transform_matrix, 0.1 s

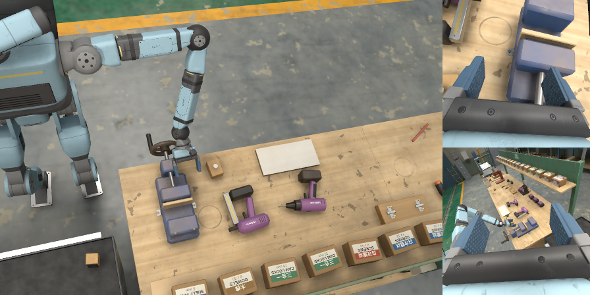R 383 -92 849, 38 92 -7, 92 -39 -11, 94. L 426 615 151, 83 4 -55, 5 -100 -1, 88. Camera 1060 315 1891, -37 24 -90, 25 95 16
right matrix: 0.124 0.916 0.382 0.383 0.023 -0.387 0.922 -0.092 0.992 -0.106 -0.069 0.849; gripper: 0.094
left matrix: 0.549 0.046 0.835 0.426 0.019 -0.999 0.042 0.615 0.836 -0.007 -0.549 0.151; gripper: 0.088

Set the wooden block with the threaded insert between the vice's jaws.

right matrix: 0.124 0.916 0.382 0.383 0.023 -0.387 0.922 -0.092 0.992 -0.105 -0.069 0.849
left matrix: 0.534 0.073 0.842 0.402 0.032 -0.997 0.066 0.662 0.845 -0.008 -0.535 0.140
